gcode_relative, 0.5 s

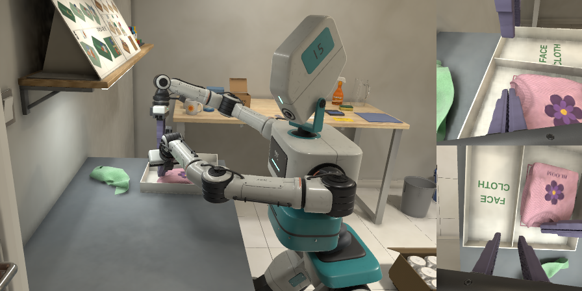R 529 -407 112, 1 14 -99, 11 98 14, 36. L 522 -292 36, 18 -66 -73, -96 -27 0, 2. Base. Camera 451 1064 632, -10 -94 -33, -99 9 5

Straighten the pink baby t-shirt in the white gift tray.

T2 G91 G1 X-0.1 Y0.0 Z-2.5 A0.0 B0.0 C0.0 S15.9
